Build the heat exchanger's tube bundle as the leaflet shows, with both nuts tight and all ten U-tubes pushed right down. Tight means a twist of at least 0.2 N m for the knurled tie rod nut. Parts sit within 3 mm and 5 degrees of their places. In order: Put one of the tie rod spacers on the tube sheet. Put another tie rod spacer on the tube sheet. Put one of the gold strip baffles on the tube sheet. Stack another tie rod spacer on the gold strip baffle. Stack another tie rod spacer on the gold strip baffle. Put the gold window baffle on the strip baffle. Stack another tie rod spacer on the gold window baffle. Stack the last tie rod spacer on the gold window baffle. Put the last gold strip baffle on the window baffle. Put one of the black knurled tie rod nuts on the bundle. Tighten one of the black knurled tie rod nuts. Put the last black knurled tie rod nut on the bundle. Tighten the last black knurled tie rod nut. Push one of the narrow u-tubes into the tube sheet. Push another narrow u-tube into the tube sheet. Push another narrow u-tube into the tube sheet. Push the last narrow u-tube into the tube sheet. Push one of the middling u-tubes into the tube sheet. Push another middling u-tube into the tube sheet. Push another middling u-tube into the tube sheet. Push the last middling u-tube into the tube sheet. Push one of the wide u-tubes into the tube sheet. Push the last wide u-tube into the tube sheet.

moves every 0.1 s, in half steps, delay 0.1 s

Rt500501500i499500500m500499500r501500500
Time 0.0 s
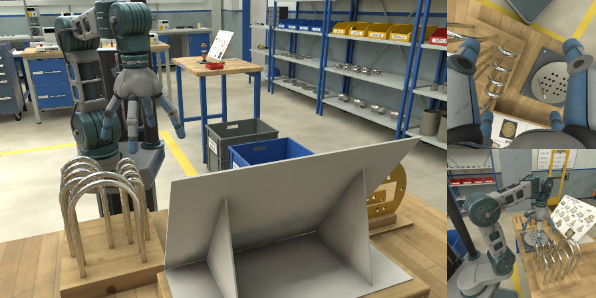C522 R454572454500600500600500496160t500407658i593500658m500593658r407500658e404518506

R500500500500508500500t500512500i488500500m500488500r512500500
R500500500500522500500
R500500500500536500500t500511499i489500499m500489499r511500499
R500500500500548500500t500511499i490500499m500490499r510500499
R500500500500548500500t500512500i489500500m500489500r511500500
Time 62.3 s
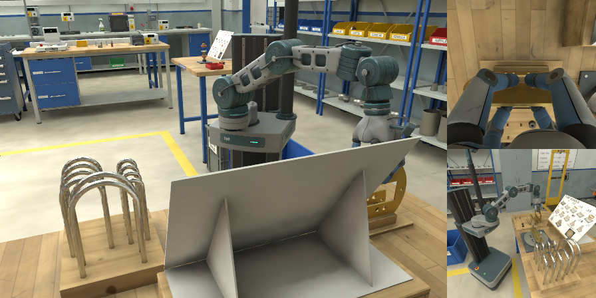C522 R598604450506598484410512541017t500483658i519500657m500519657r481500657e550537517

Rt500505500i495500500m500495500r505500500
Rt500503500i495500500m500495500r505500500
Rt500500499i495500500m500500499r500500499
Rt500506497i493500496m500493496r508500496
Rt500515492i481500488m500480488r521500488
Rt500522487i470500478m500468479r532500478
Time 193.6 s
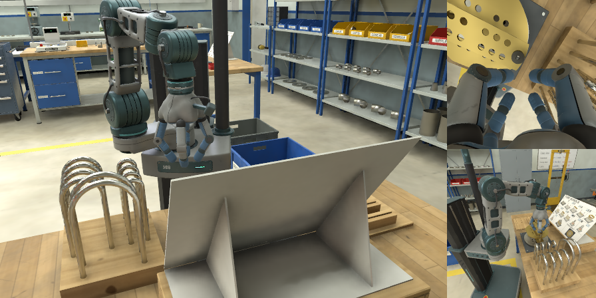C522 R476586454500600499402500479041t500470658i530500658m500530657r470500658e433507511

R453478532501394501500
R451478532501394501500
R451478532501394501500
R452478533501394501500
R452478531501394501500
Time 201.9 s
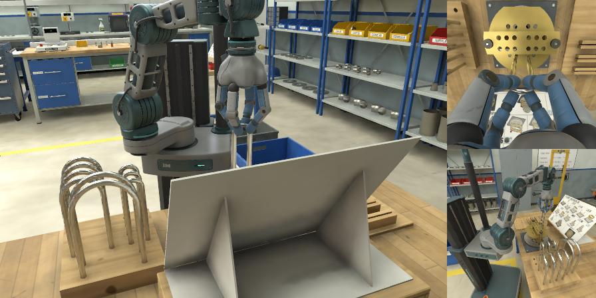C522 R513565442500600500591500458015t500485656i515500656m500519657r481500657e460511489

Rt499516491i475502484m497471481r528502482
Rt499516491i475502484m497471481r528502482
Rt499516491i475502484m497471481r529502482
R500502500t499515492i477502485m496473483r527502483
R500514503t499513493i479502487m496475485r525502485
R501532507t499512494i481502489m496477486r523502487
R498554510t499511495i482502490m496478488r521502488e494496511
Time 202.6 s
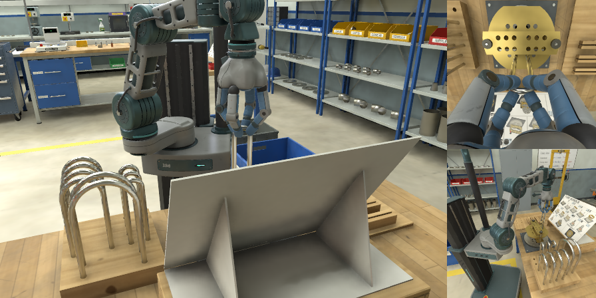C522 R513568443500600500591500458016t500484657i516500657m500519657r481500657e459511490

R492568512t499510495i483502491m496479488r521502489e491492514
R491568511t499510495i484502491m496480489r520502489
R494562508t499510495i484502491m496480489r519502489
R496552504t499509496i485502492m496481490r519502490
R499542501t499509496i485502492m496481490r519502490
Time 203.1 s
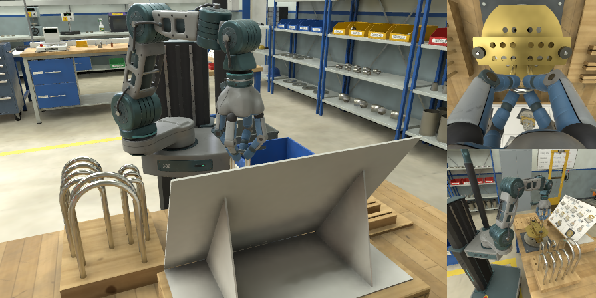C522 R512585445500600500591500458016t500484657i516500657m500519657r481500657e458511492

R500530500t499509496i485502492m496481490r519502490
R500522500t499509495i485502492m496481489r518502490
R500512500t499509495i486502492m496481490r518502490
R500504500t499509495i486502492m496481490r518502490
Rt499509496i486502492m496481490r518502490
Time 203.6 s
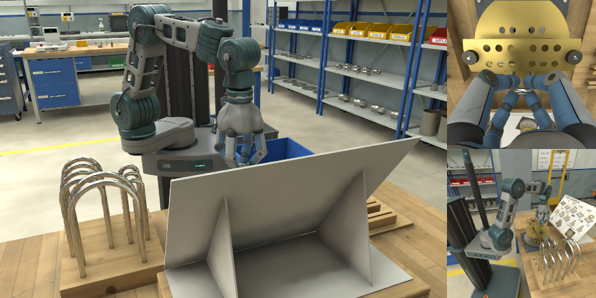C522 R512591445500600500591500458016t500484657i516500657m500519657r481500657e458512491

Rt499509496i486502492m496482490r518502490
Rt499509496i486502493m496482490r518502491
Rt500505498i493501497m498490496r509501496
Rt500500499i499500500m500500501r499500500
Rt500498500i502500500m500502500r498500500
R500502500t500496500i504500500m500504500r497500500
Rm500503499
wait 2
Rt500498500i502500500m500499500
hold
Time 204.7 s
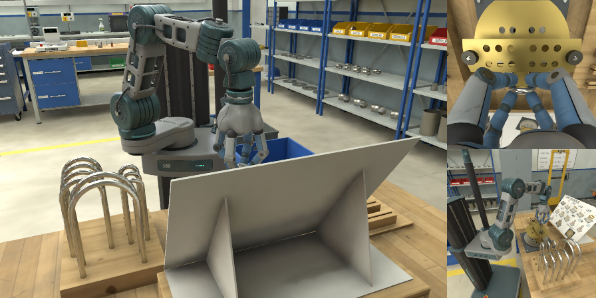C522 R512591445500600500591500458027t500477657i523500657m500523657r477500657e458512491

Rt500498500i502500500
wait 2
R500494500t500498500i502500500m500502500r498500500
R500470500t500493500i507500500m500507500r493500500
R493446501i507500500
R457444510
R417454522
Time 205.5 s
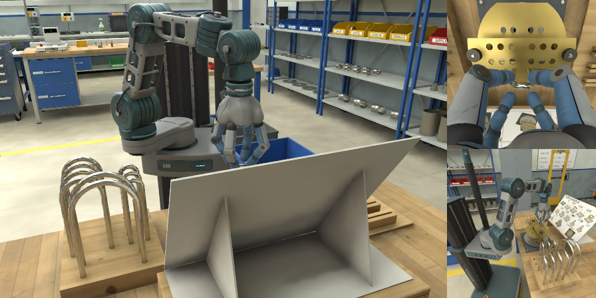C522 R511584445500600500591500458039t500471657i529500657m500529657r471500657e455510493

R387468531
R378482533
R375490533
R373492533
R372494526
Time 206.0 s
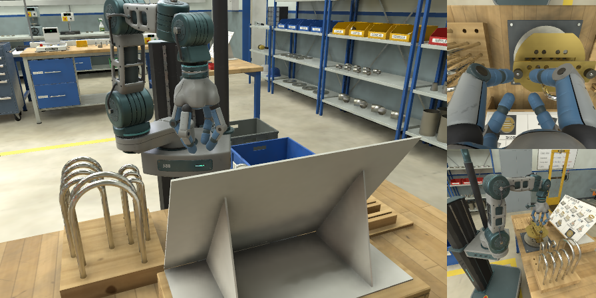C522 R481577453501600499591499458041t500470657i530500657m500530657r470500657e433506511

R372498512
R377508488
R388518467
R415522458501500501500
R442518461
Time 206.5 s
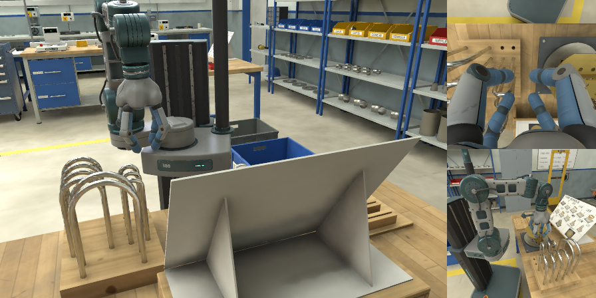C522 R451579452501600500591499458041t500470657i530500657m500530657r470500657e426505519

R473512476
R492504491
hold
hold
hold
